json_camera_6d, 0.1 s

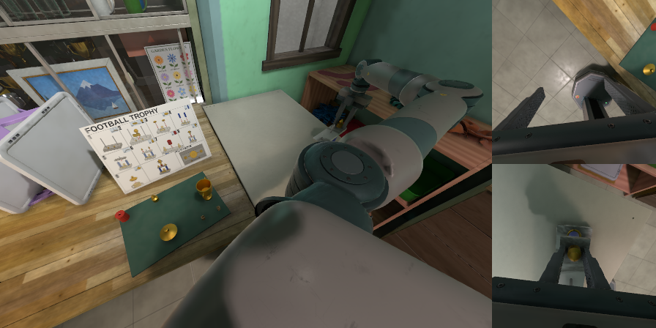R 486 -207 847, 0 65 76, 59 61 -52, 37. L -503 334 128, 0 65 76, 23 -74 63, 128. Base. Head -55 50. Camera 710, 0 -65 -76
{"right": {"position": [0.486, -0.207, 0.847], "rotation": [0.806, -0.448, 0.387, 0.592, 0.612, -0.524], "gripper": 0.037}, "left": {"position": [-0.503, 0.334, 0.128], "rotation": [-0.974, -0.171, 0.147, 0.225, -0.743, 0.630], "gripper": 0.128}, "base": [0.000, 0.000, 0.000], "head": [-0.962, 0.867]}

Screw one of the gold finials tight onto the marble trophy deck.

{"right": {"position": [0.486, -0.207, 0.848], "rotation": [0.287, -0.731, 0.619, 0.958, 0.219, -0.185], "gripper": 0.037}, "left": {"position": [-0.503, 0.334, 0.128], "rotation": [-0.974, -0.171, 0.147, 0.225, -0.744, 0.629], "gripper": 0.128}, "base": [0.000, 0.000, 0.000], "head": [-0.961, 0.867]}
